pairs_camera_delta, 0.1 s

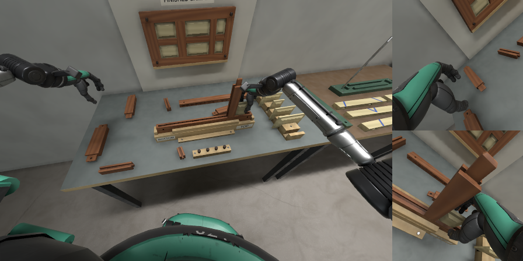R 223 -117 618, -1 61 79, -19 -78 60, 48, tips 15 15 124, 23 79 125, 6 78 125, -10 40 66, -22 39 60. L -417 -152 548, 2 47 88, 1 88 -47, 56, tips 15 -11 125, 23 -82 125, 6 -82 125, -10 -40 66, -21 -39 60. Base. Head 10 46. Camera 1319, -2 -63 -78

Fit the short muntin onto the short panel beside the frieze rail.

R: position x=+0 y=-2 z=-1 grip=+1 thumb thumb_x=+0 thumb_y=+0 thumb_z=+0 index index_x=+0 index_y=+0 index_z=+0 middle middle_x=+0 middle_y=+0 middle_z=+0 ring ring_x=+0 ring_y=+0 ring_z=+0 little little_x=+0 little_y=+0 little_z=+0 | L: position x=+0 y=+0 z=+0 grip=-1 thumb thumb_x=+0 thumb_y=+0 thumb_z=+0 index index_x=+0 index_y=+0 index_z=+0 middle middle_x=+0 middle_y=+0 middle_z=+0 ring ring_x=+0 ring_y=+0 ring_z=+0 little little_x=+0 little_y=+0 little_z=+0
